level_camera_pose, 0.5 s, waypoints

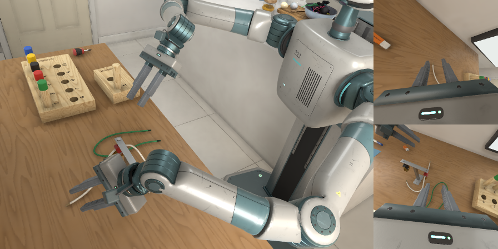R -100 582 758, -47 71 -53, -75 0 67, 40. L -193 645 429, -73 67 17, -54 -70 47, 40. Base. Camera 781, 7 66 75, 99 -10 0
R475646440453571447425500567040 L452661357427567517446430547040 B500500500

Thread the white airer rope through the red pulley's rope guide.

R475646440452571447426500567040 L455656354427567517446430547040
